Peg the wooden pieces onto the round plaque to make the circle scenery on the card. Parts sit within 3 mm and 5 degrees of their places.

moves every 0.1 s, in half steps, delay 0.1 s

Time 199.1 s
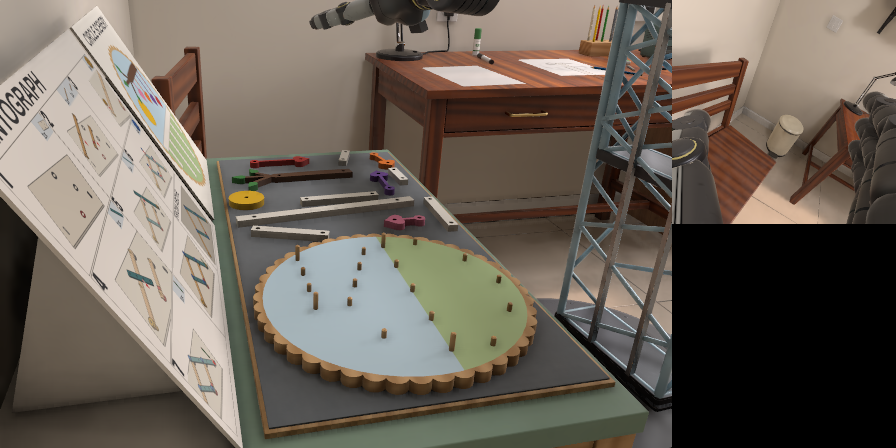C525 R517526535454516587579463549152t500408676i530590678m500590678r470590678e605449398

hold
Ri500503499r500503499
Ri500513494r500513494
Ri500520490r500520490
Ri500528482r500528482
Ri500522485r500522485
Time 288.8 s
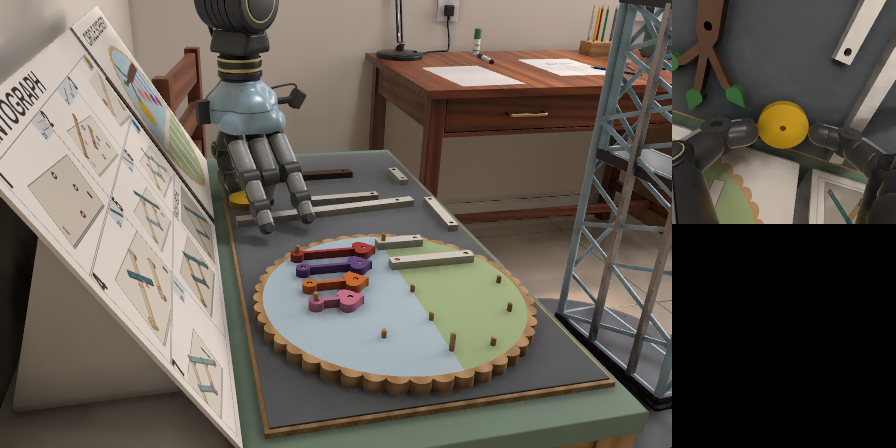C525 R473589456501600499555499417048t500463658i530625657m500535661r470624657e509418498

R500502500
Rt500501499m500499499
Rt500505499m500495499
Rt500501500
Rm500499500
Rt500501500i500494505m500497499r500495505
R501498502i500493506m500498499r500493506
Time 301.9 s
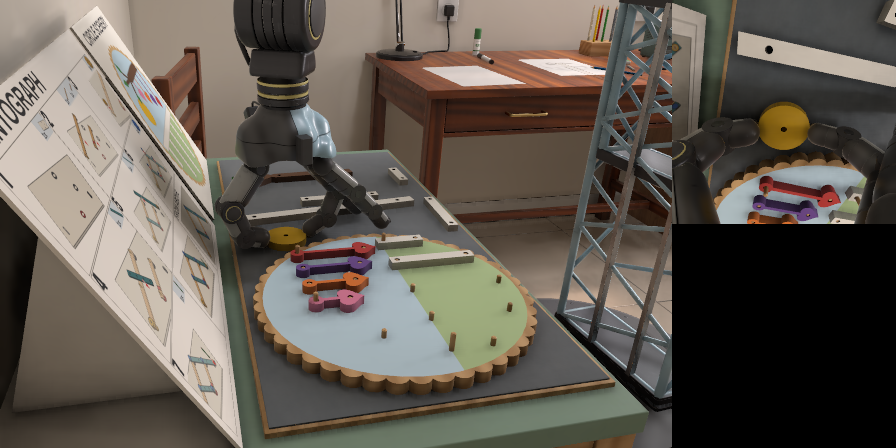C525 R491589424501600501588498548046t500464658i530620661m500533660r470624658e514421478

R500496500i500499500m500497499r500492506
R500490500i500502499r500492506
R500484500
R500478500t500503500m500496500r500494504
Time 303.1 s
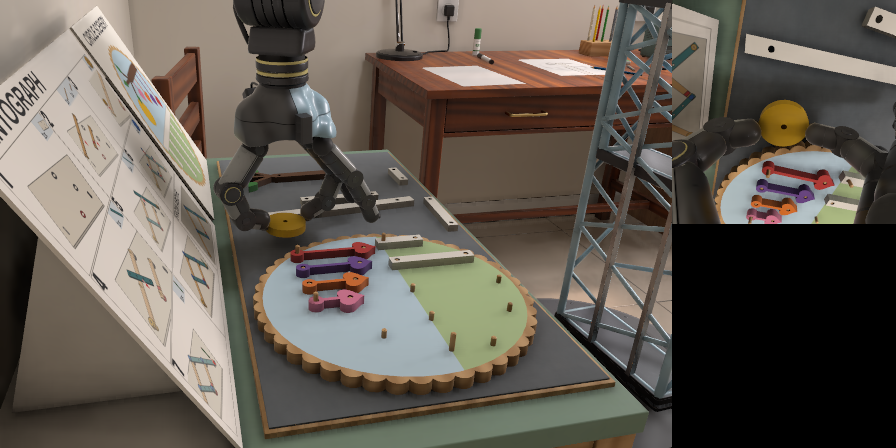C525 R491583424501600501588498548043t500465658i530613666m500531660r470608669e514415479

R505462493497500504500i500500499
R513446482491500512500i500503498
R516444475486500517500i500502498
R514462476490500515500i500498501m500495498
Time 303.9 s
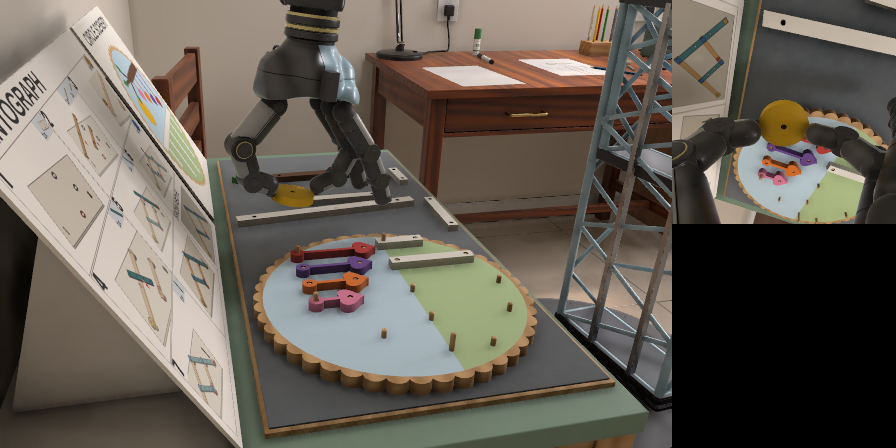C525 R494571419489599491587514547043t500465658i530610668m500531660r470608669e523397467

R511492487495500507500e555476419
R509492491495500507500
R507486487493500508500
R511484478493500508500
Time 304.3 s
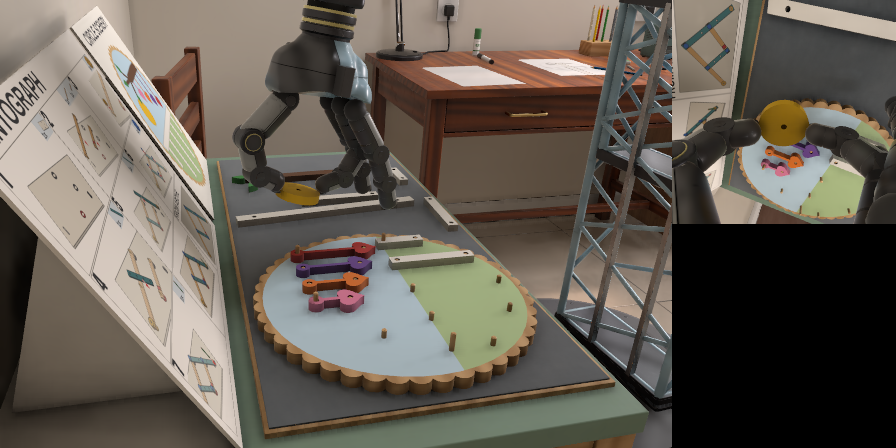C525 R496569416484598487586521546043t500465658i530608669m500531660r470608669e534392451

R515484469491500509500
R517484465491500509500e583500415
R517484465491500509500e568500437
R524484452494500506500e552494457
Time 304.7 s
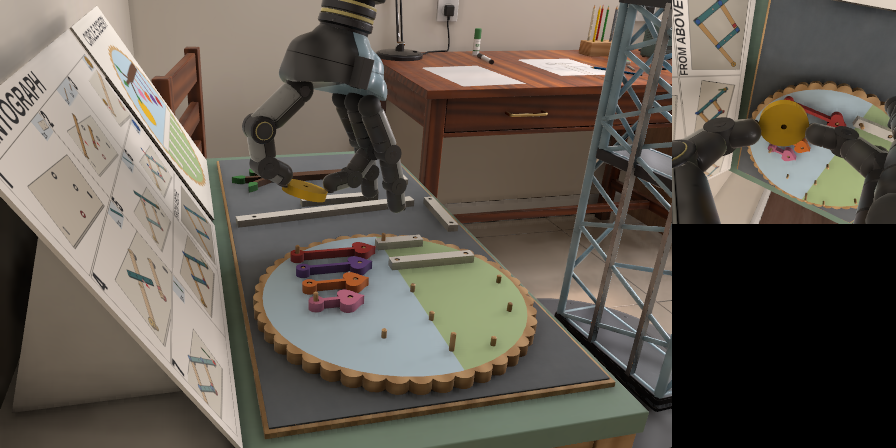C525 R499566410478596480585529545043t500465658i530608669m500531660r470608669e551390432

R536486429495498503500e541490470
R546492410496498500500e532496475
R546502410496498497500e527504478
R544510418501500493500e492510502
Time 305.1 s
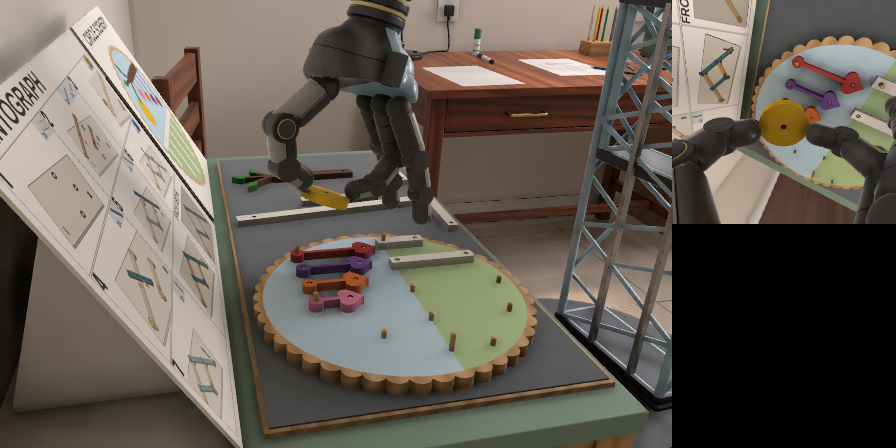C525 R506563396476594476584533544043t500465658i530608669m500531660r470608669e559389425

R539518426508500489500
R529520438512500484500
R520520450517498481500e399546574
R514518460519498480500e417558560
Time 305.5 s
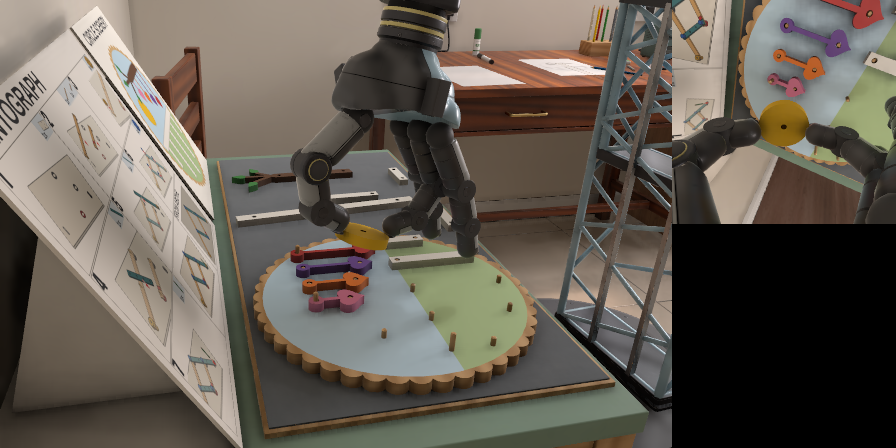C525 R515567380483597481586524545043t500465658i530608669m500531660r470608669e552393430

R515524462521500479500e443570537
R517540461521500479500e460592515
R516550466519500480500e478598501
R510546481e492572493
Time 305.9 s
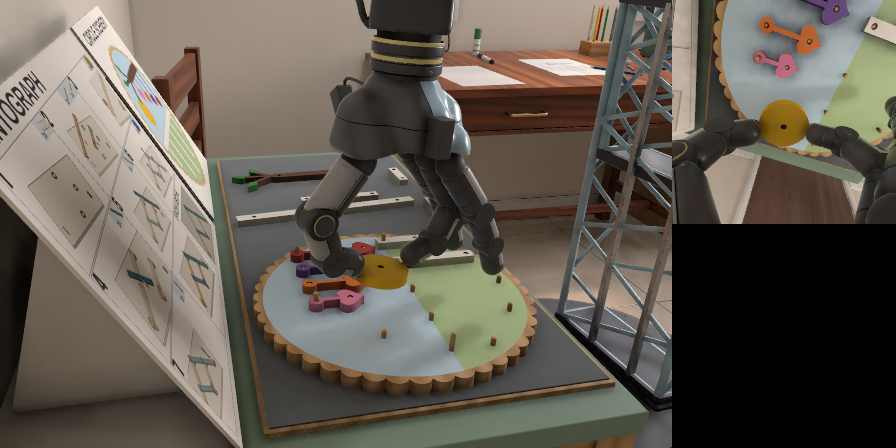C525 R519572371497600496587505548043t500465658i530608669m500531660r470608669e539408437

R505530493
R502514499
hold
hold
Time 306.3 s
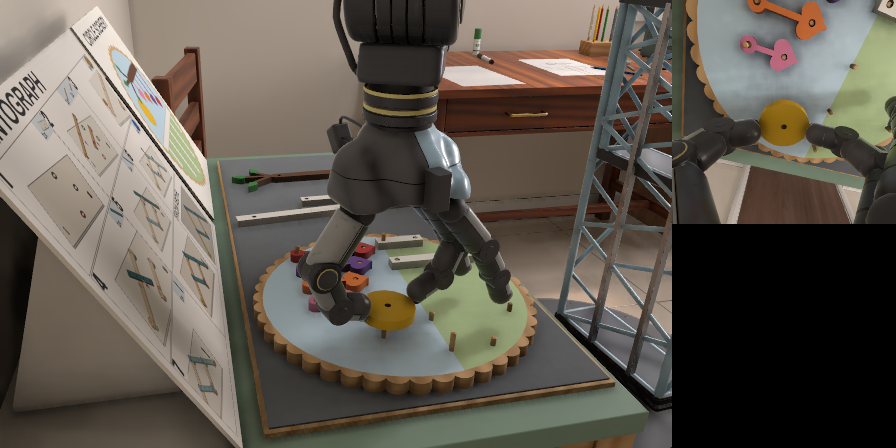C525 R520579369502600501588498548043t500465658i530608669m500531660r470608669e538418436

hold
hold
hold
R501500497
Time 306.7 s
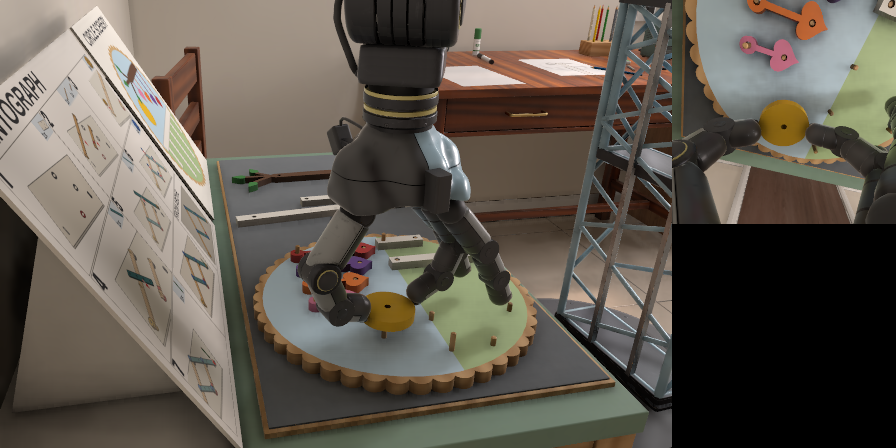C525 R520579369502600500588498548043t500465658i530608669m500531660r470608669e538418436

R500500496
R501504497
R500510500
R500512500
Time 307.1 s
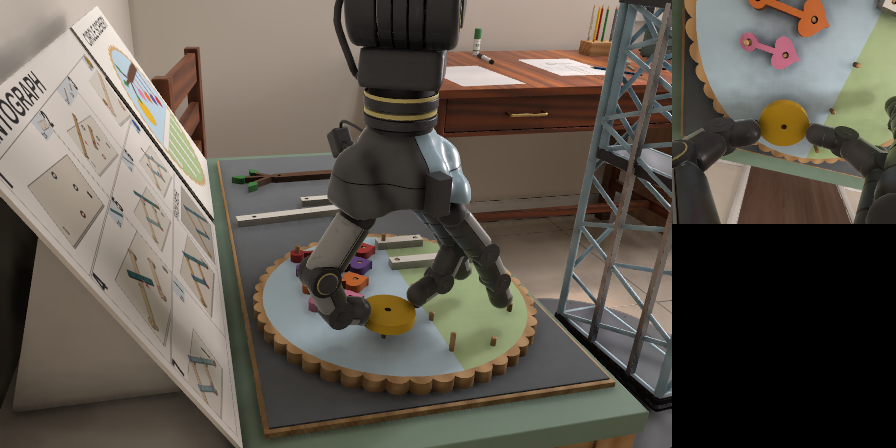C525 R520580368502600500588498548043t500465658i530608669m500531660r470608669e538419436

R498510501
R498510501
R500510500
R500512500
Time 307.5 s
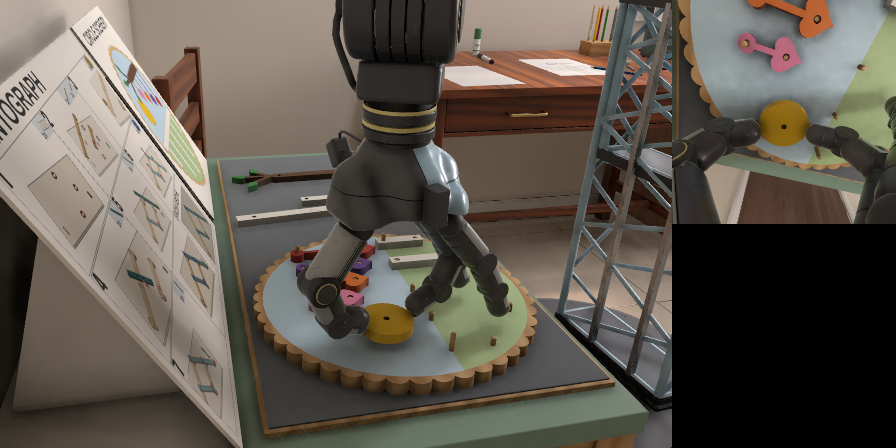C525 R520583368502600500588498548043t500465658i530608669m500531660r470608669e538421436

R500512500
R501512502
hold
R502504499
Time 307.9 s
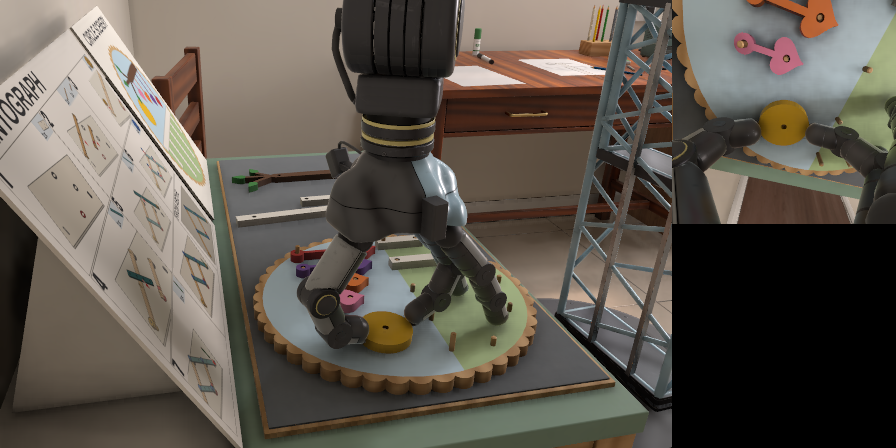C525 R520585369502600500588498548043t500465658i530608669m500531660r470608669e538424436

hold
hold
hold
R500500500t500502500m500497499
Rt500501500m500499500
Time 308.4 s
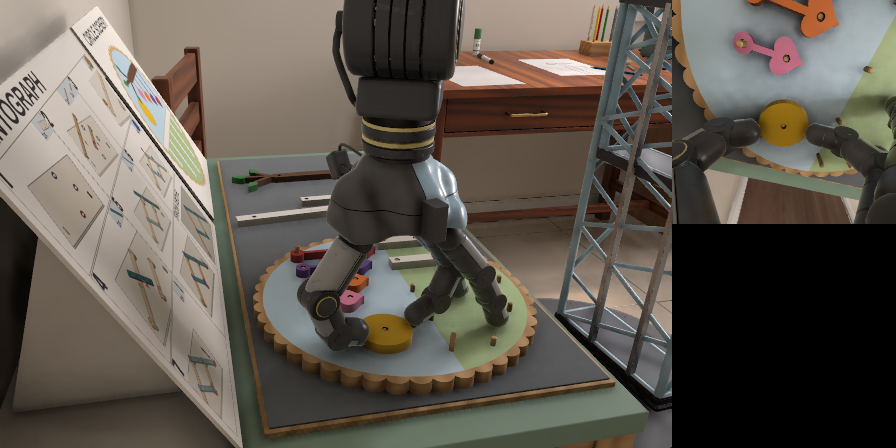C525 R520585368502600500588498548043t500465658i530608669m500531660r470608669e538424436

Rt500499500m500501500
hold
Rt500498500m500502500
Rt500498500m500502500
R501494502t500497501i500506497m500503501r500505497
R503480505i500510494r500511493
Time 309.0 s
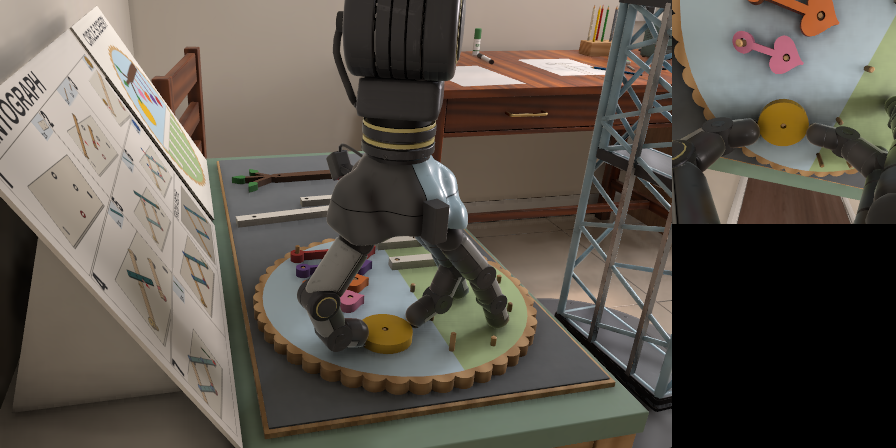C525 R520585368502600500588498548045t500464658i530608669m500533660r470608669e538424435

R508464514497502502500t500502499i500516489m500497500r500516488
R522458531490504508500t500506499m500493499
R537458546484504513500t500510499m500489499
R541466548483504514500t500511500m500489500
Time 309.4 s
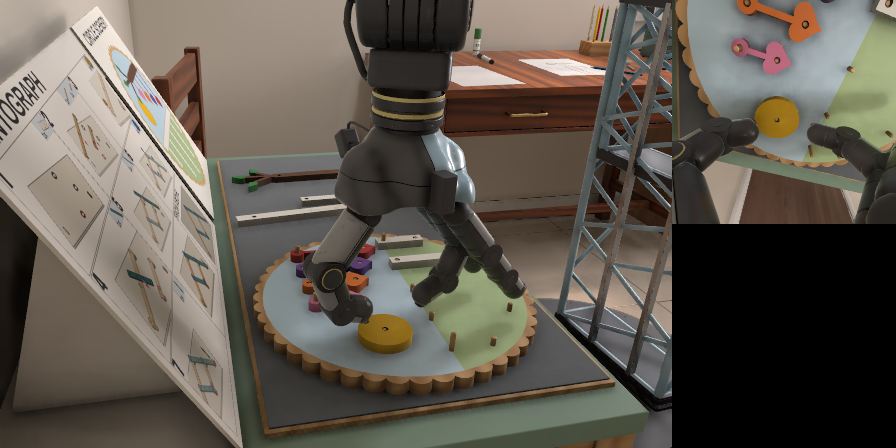C525 R522579372499600497588502547044t500464658i530622660m500532660r470621660e539414436

R535476542485504511500t500510500m500489500
R530486538489502509500t500510500m500495500
R528486537489502509500t500508500m500495500
R531484540489504509500t500498499i500499501m500497499r500502498
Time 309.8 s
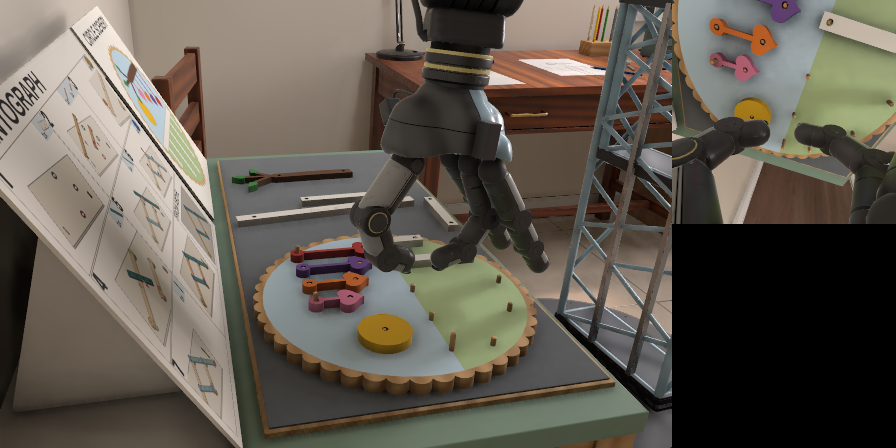C525 R529574381490598485589515543021t500475658i530624657m500520660r470622660e553397427

R538482552489506509500t500497499i500501500m500499500r500503497e604474440
R542482568490506510500t500500499m500499500e597484448
R540482583493508508500t500505500e574486464
R538484598497510502500t500501500m500499500e542486481
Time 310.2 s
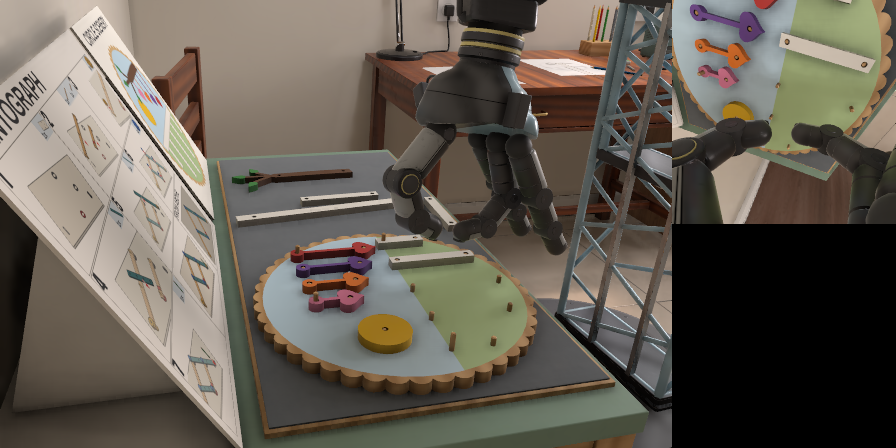C525 R537571392484596477589524538018t500476658i530625657m500518660r470621660e573392415

R537490608501510497500t500502499i500498502m500496499r500501499e519490494
R535494613505510497500t500501500i500501499m500499500r500504496e506496499
R533500612507512496500i500501499m500499499r500504497
R530506611506512494500t500503499i500498501m500498499r500501499
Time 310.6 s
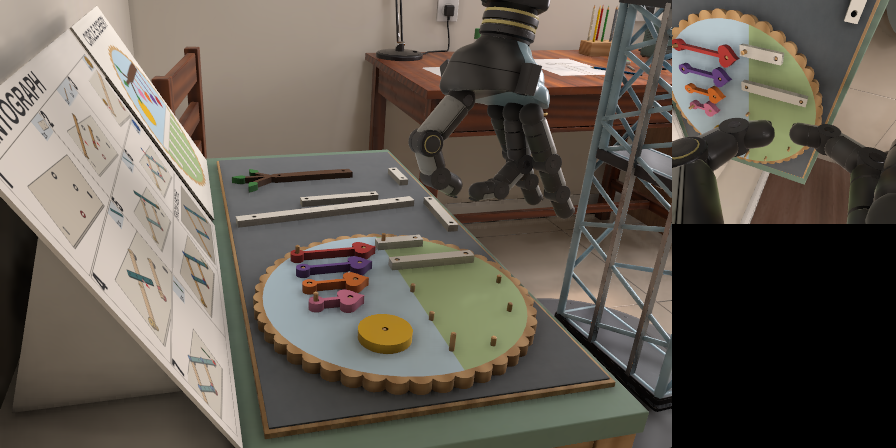C525 R545568414482596478592525531013t500479658i530623659m500515660r470620661e579389413

R515514606511510487500t500501500i500502498m500501500r500504496e460514518
R495518599521510479500t500502500i500504497e435508536
R485524579523510476500i500505496m500502501e421504546
R482524554518508479500e416504554
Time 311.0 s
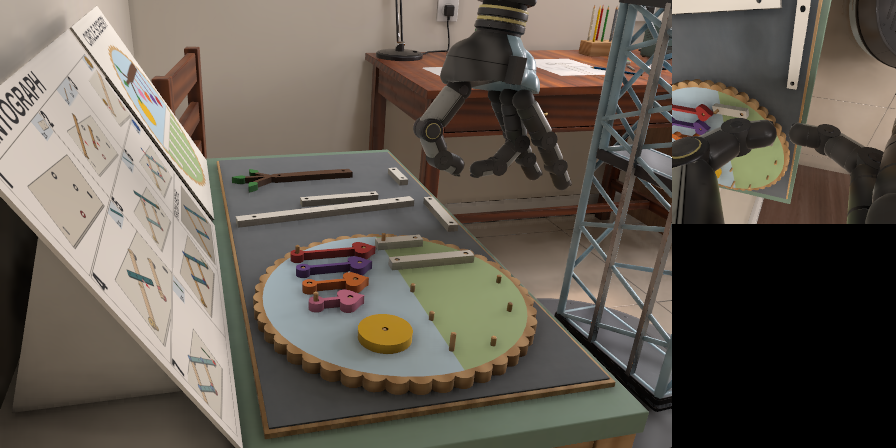C525 R548571436489599487596514525011t500481658i530621660m500515659r470623658e572392416

R484524537515504482500i500501499e411504563
R484524532514504483500e401504578
R485528527509504488500e420514563
R492532518e457526529
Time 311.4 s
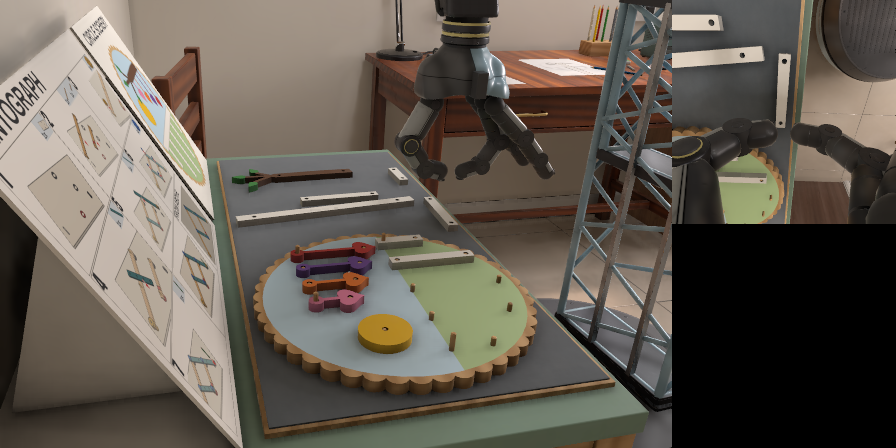C525 R545576446502600499598498522011t500482658i530624657m500516660r470625657e554393428

R500524509e482524508
Re496510500
hold
hold
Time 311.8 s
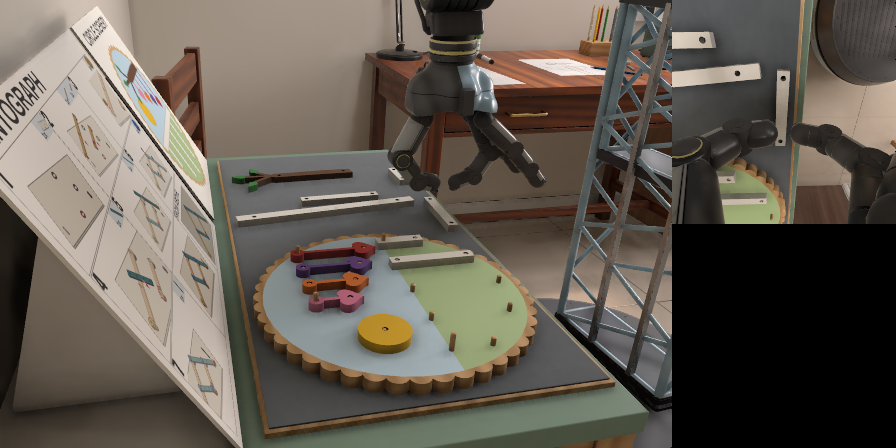C525 R544581449504600501598496521011t500482658i530624657m500516660r470625657e548397431

R500512500
R500526500502498499500
R500532500
R498530501
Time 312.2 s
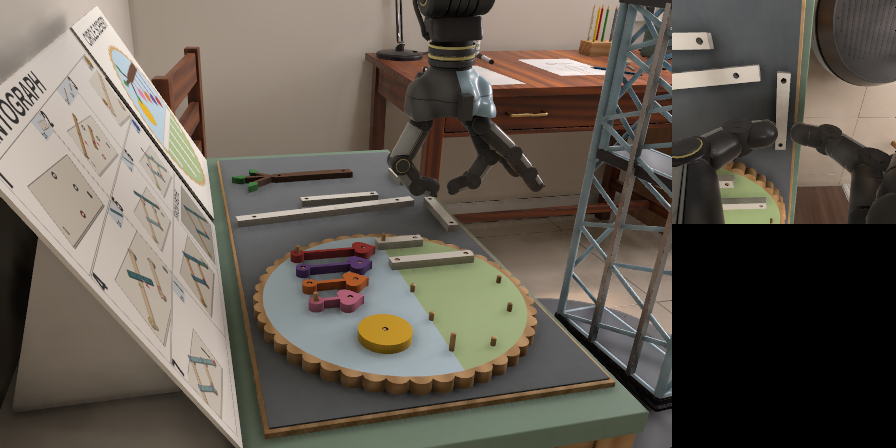C525 R544583449504600501598495521011t500482658i530624657m500516660r470625657e548400431

R500524500
R500518500
R500512500
hold
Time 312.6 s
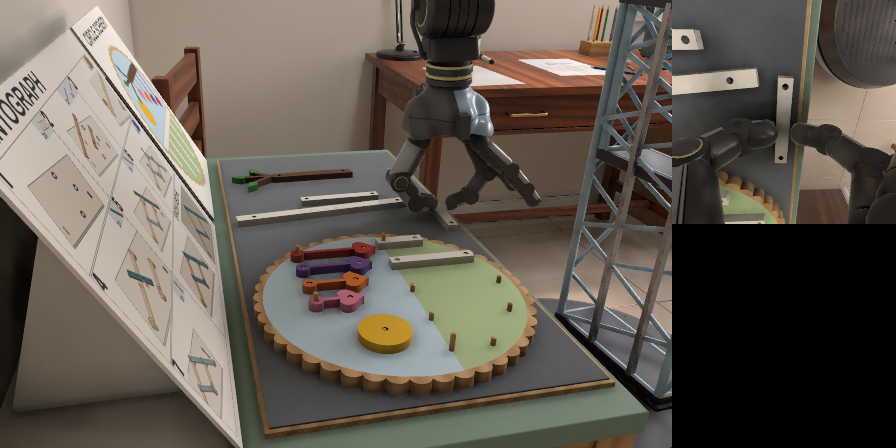C525 R544589449505600502598495522011t500482658i530624657m500516660r470625657e547405430

R500502500
hold
Rt500503500m500497500
Rt500505500m500495500
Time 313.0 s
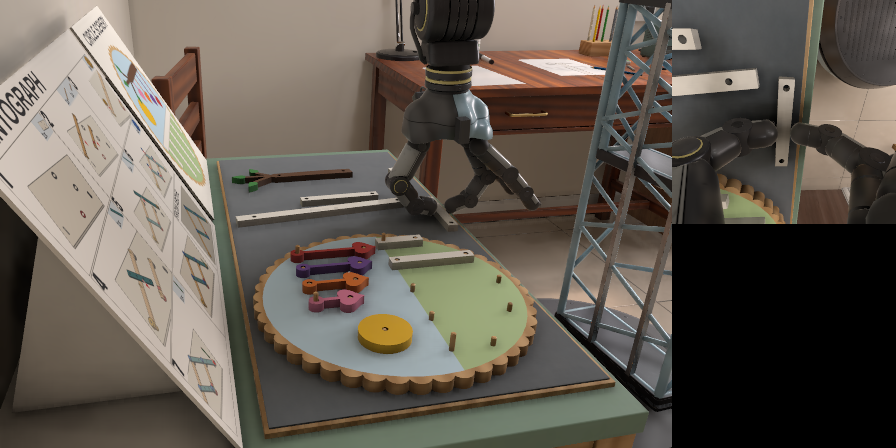C525 R544589449505600501598495522011t500482658i530624657m500516660r470625657e548406429

hold
Rt500499500m500499500
Rt500501499i500498502m500497498r500498502
Ri500494505r500494505
R500498500t500502499i500493506r500493506
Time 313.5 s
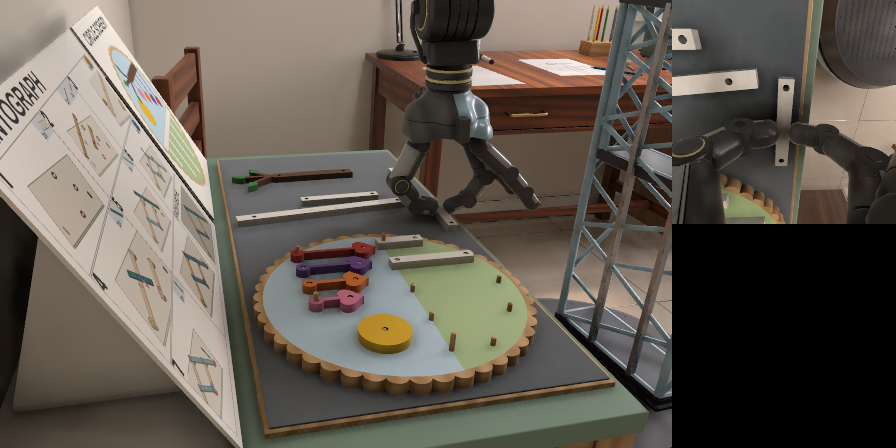C525 R544589449505600502598495522007t500483658i530624658m500514660r470624657e548406429

R500494500m500497499r500492506
R500490500i500495504r500493505
R500484500i500496503r500493505
R500478500
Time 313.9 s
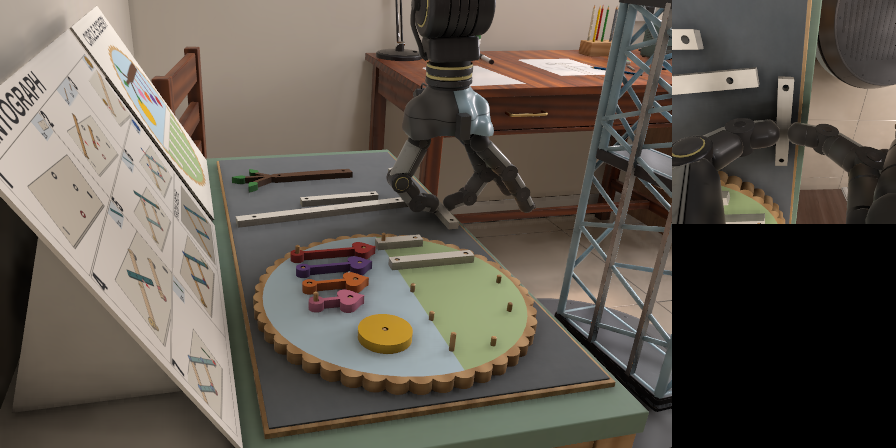C525 R544588449505600502598495522007t500484658i530617664m500514660r470615664e548405429

R500474500i500497502
R501478502
Ri500497502r500499501
hold
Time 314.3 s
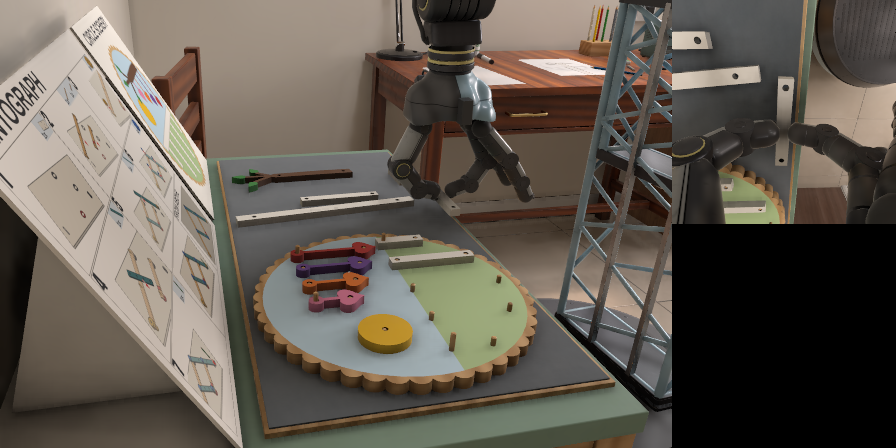C525 R544583449504600501598495522007t500484658i530613666m500514660r470611667e548400431

hold
R499486494498502501500
R500470488497504504500
R500464475493514508500e543470471
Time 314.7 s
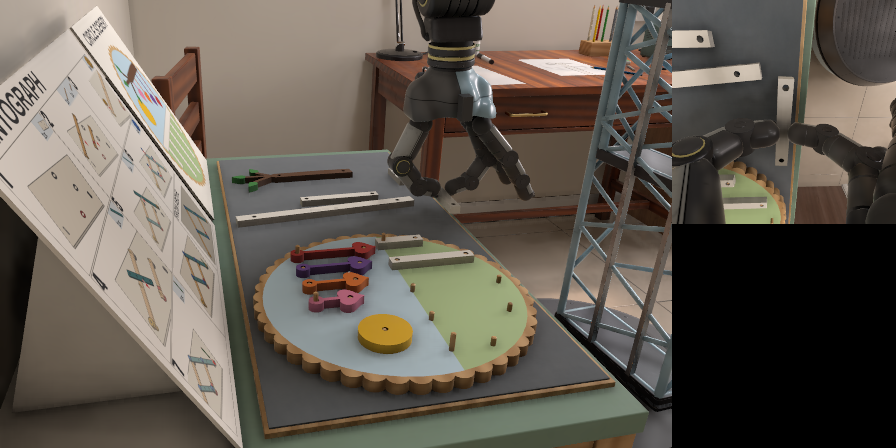C525 R544581448504600501598496521007t500484658i530612667m500514660r470611668e548399431

R502468462488524516500e567480451
R501472452483532519500e586492436
R500476447479536521500e589500437
R497480442476538518500e571502451
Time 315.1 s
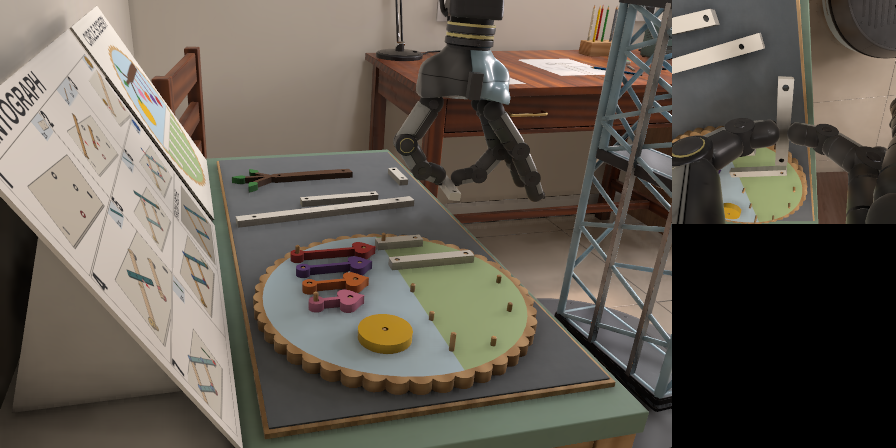C525 R544575439493599491600507501007t500484658i530612667m500513660r470611668e561394422

R496484440477540513500
R496488436480542504500
R499490432485542497500
R497492433487542493500
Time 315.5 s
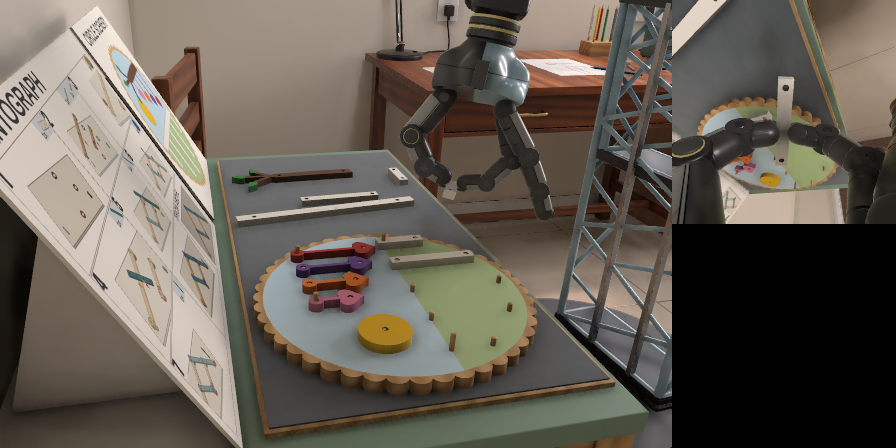C525 R544571426482596481595512469007t500484658i530612667m500513660r470611668e571393416

R496494431486542492500
R498498430486542492500
R496498431488542491500
R496500431489542488500
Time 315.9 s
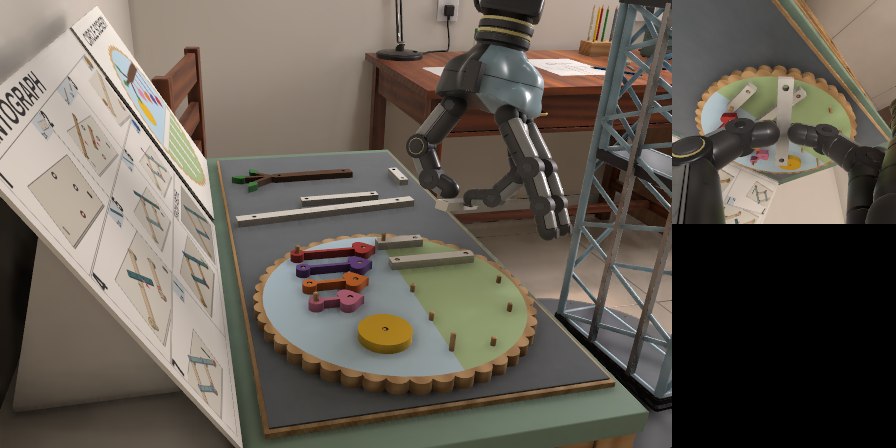C525 R543571411481596478580502441007t500484658i530612667m500513660r470611668e568390419

R496504431489540488500
R496506431492540486500
R496508431496540481500
R495510434506540478500
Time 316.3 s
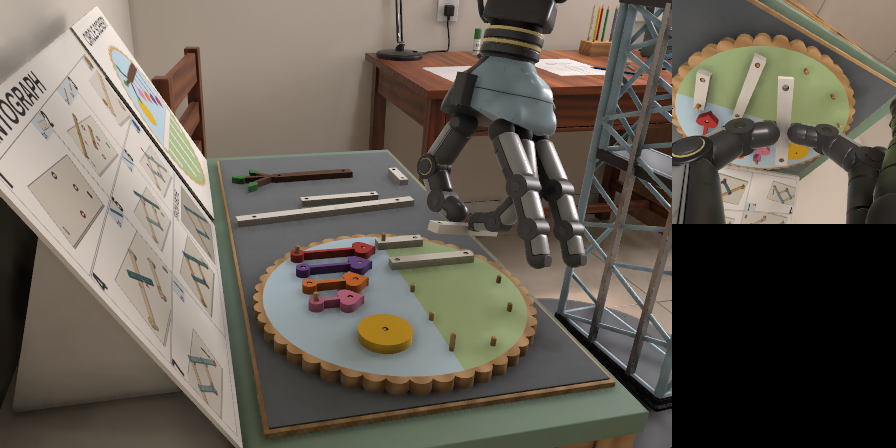C525 R542571396483596478558491419007t500484658i530612667m500513660r470611668e565390421

R493514438513538474500
R496516440516536475500
R494522448518534479500
R496524461514522483500
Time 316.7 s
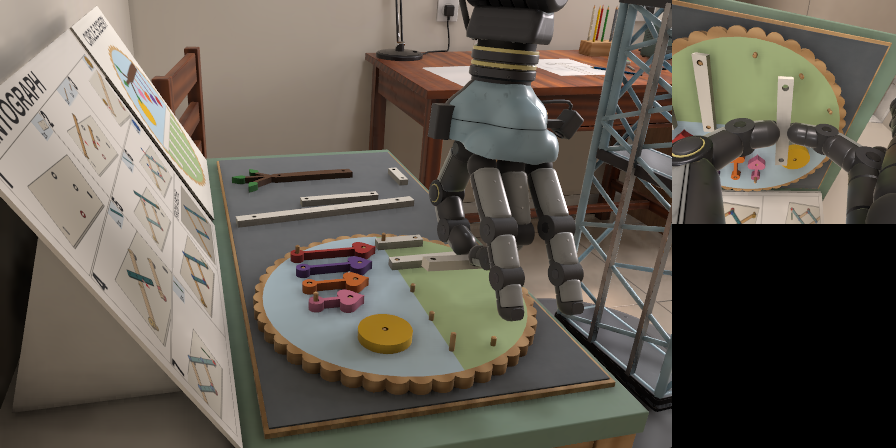C525 R542575383496599490531492405006t500484658i530612667m500513660r470611668e562395421

R499526478507510492500
R500518491
R501506497500500500500
hold
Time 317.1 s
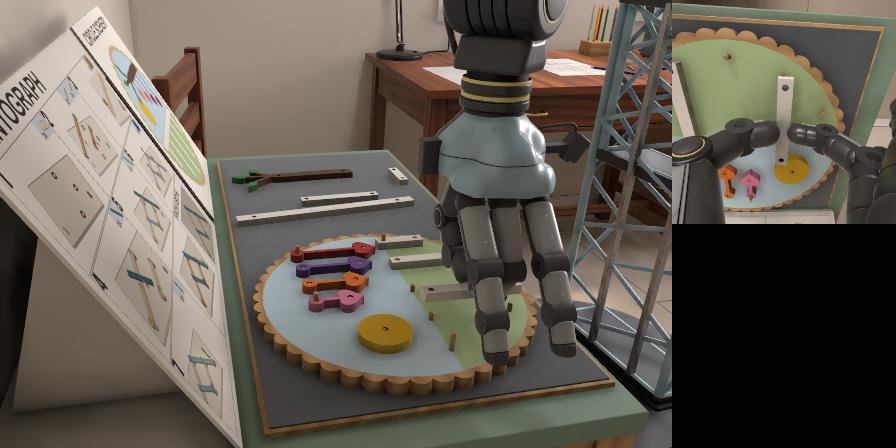C525 R541579379501600496523496403006t500484658i530612667m500513660r470611668e563402418

hold
hold
R502500503
R506502506499500498500
R504506507
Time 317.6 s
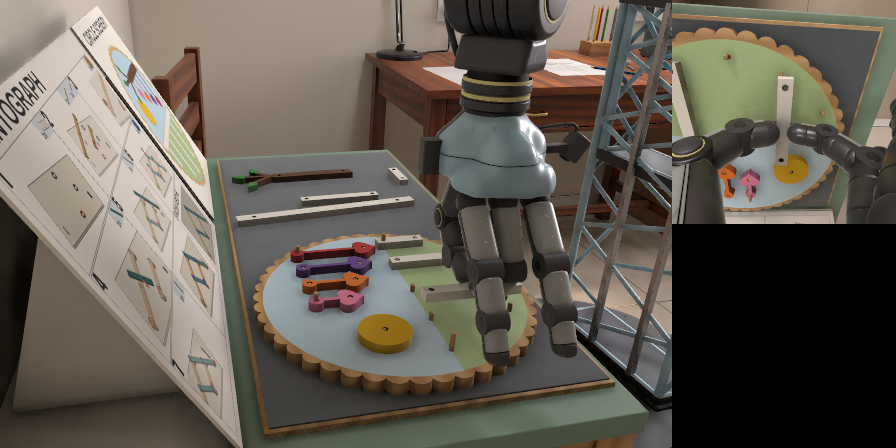C525 R542579379501600496524496403006t500484658i530612667m500513660r470611668e563402418

R501510506
R501510502
R500510500
R500512500
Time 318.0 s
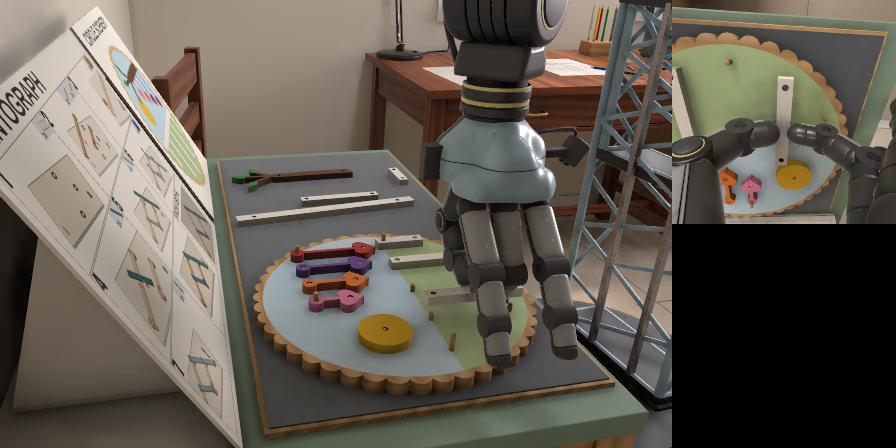C525 R542581380502600495523495403006t500484658i530612667m500513660r470611668e562404418

R498512501
R500510500
R500510500
R500512500
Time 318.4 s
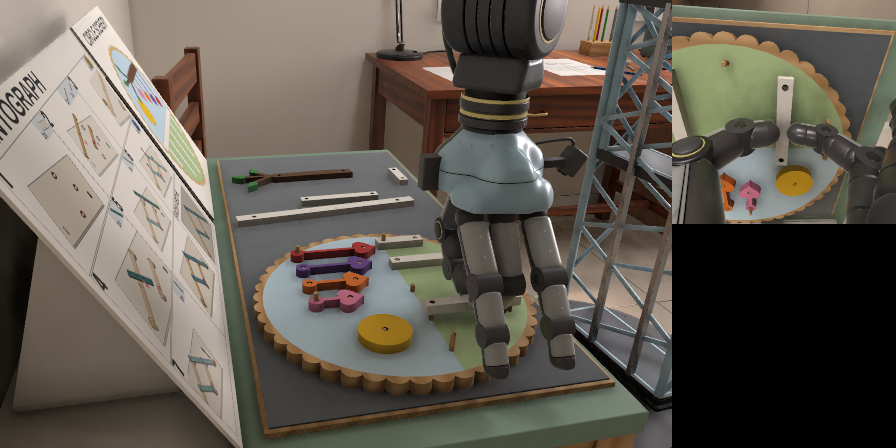C525 R542583380502600495523495403006t500484658i530612667m500513660r470611668e561406418

R500510500
R501506502
R501502502
hold
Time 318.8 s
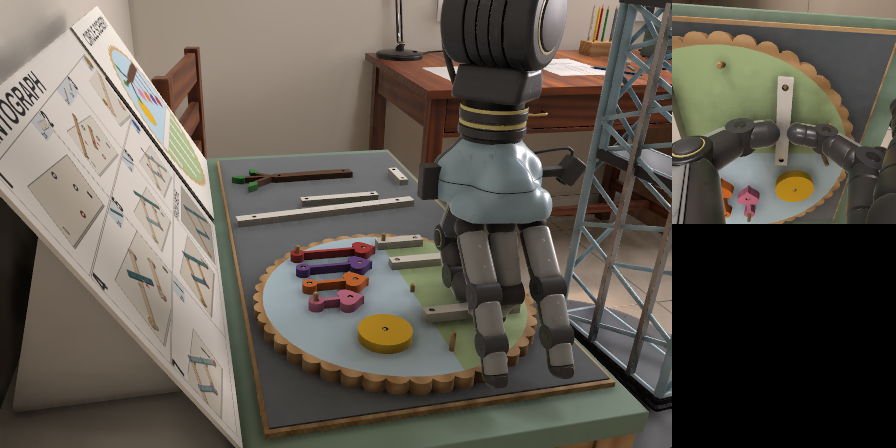C525 R542586380502600495523495403006t500484658i530612667m500513660r470611668e561408418

hold
Ri500499501m500499500
Rt500501500i500499500
Rt500499500i500500499m500501500
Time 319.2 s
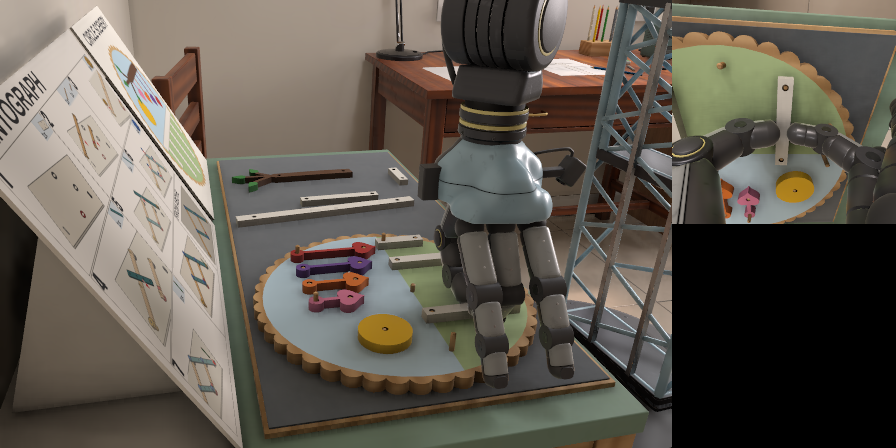C525 R542586380502600495523495403006t500484658i530612667m500513660r470611668e561408418

Ri500501499
Rt500498500m500502500
Rt500498500i500504498m500503500r500504497
Ri500508495r500509494
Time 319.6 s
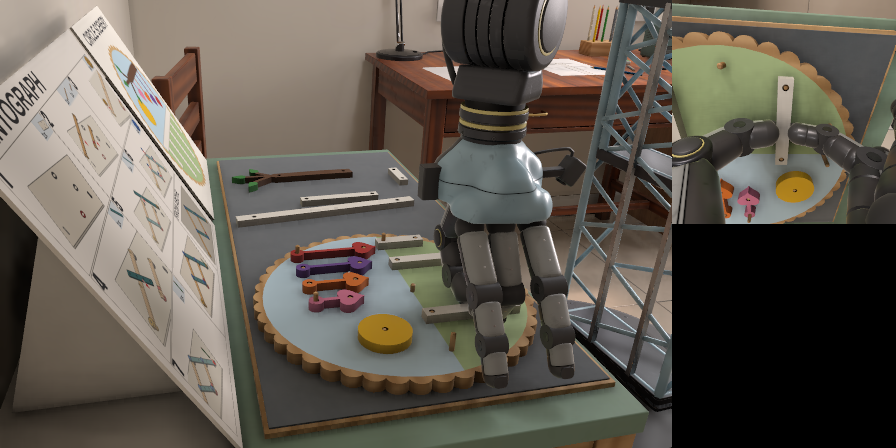C525 R542586380502600495523495403008t500483658i530612666m500514660r470611668e561408418

Ri500509493r500511492
R498496501i500508494r500509493
R497482504i500505495r500505496
R495462512497500502500i500504497r500503497
